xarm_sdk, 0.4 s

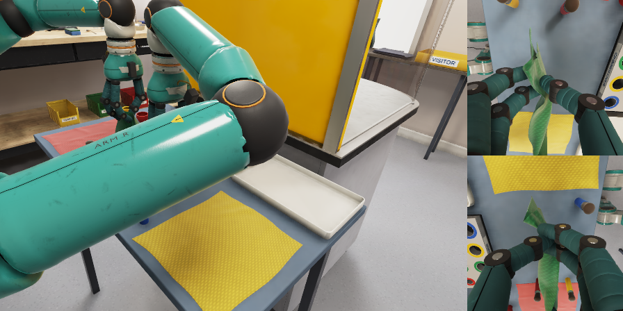R 479 -70 175, 0 0 -100, -100 1 0, 0, tips 0 2 141, 12 -1 143, -12 1 144. L 483 111 172, 0 -1 -100, 100 1 0, 1, tips 0 2 145, 12 -23 145, -12 -9 148. Base. Camera 155 -536 470, 65 57 -50, 69 -72 7
right.set_servo_cartesian([478.7, -70.1, 175.2, 179.8, -0.1, -90.5])
right.set_gripper_position(0)
right.move_thumb(0.0, 1.8, 141.1)
right.move_index(11.5, -0.5, 143.0)
right.move_middle(-11.5, 1.0, 143.6)
left.set_servo_cartesian([483.0, 111.3, 172.1, -179.8, 0.4, 90.5])
left.set_gripper_position(7)
left.move_thumb(0.0, 2.0, 145.1)
left.move_index(11.5, -23.5, 144.9)
left.move_middle(-11.5, -8.7, 147.6)
base.move(0.0, 0.0, 0.0)

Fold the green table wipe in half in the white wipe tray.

right.set_servo_cartesian([461.7, -68.1, 171.4, 179.7, -0.1, -90.5])
right.set_gripper_position(2)
right.move_thumb(0.0, 17.7, 130.5)
right.move_index(11.5, -12.8, 136.3)
right.move_middle(-11.5, -14.0, 135.6)
left.set_servo_cartesian([466.4, 112.3, 169.3, -179.6, 0.4, 90.5])
left.set_gripper_position(0)
left.move_thumb(0.0, -4.5, 141.3)
left.move_index(11.5, -23.1, 144.8)
left.move_middle(-11.5, -0.3, 144.0)
